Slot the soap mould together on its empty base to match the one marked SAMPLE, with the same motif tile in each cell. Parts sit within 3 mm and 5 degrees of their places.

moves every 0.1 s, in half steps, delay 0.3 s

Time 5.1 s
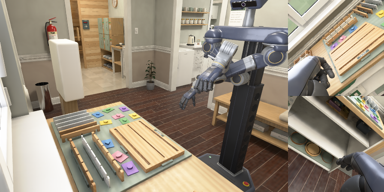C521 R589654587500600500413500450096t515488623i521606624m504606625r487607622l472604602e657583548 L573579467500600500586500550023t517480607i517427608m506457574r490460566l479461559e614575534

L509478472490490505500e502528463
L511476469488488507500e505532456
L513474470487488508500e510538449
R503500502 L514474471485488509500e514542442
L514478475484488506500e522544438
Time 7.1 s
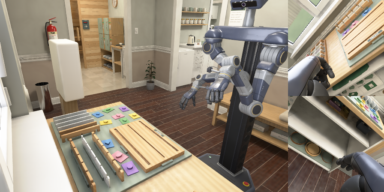C521 R589654587500600500413500450096t515488623i521606624m504606625r487607622l472604602e657583548 L589597468503599483578508562023t517480607i517427608m506457574r490460566l479461559e653610491

L511518519507500497500e515502503
L508508513504500498500e509502501
L504502505
hold
hold
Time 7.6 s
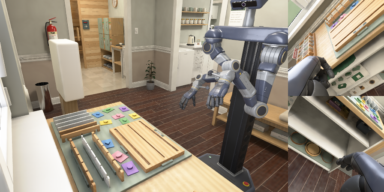C521 R589654587500600500413500450096t515488623i521606624m504606625r487607622l472604602e657583548 L593604474508599491578500562023t517480607i517427608m506457574r490460566l479461559e659612492

hold
B502499499
B508495498
B516490495
B524484493
B531480491
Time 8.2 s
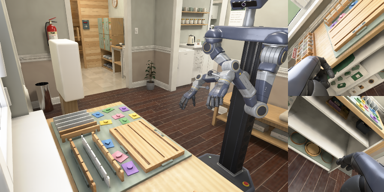C521 R588653587500600500413500450096t515488623i521606624m504606625r487607622l472604602e656583548 L591604474508599491579500562023t517480607i517427608m506457574r490460566l479461559e657612492

B537476489
B542472487
B547469485
B551466484
B554464484
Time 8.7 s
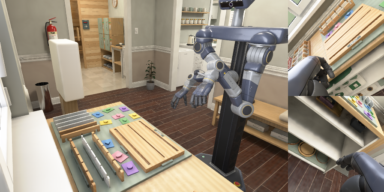C521 R567654591500600500411500453096t515488623i521606624m504606625r487607622l472604602e633583550 L566604479507599490581500559023t517480607i517427608m506457574r490460566l479461559e633612494

B555463483
B556463483
B556464483
B554465483
B551466484
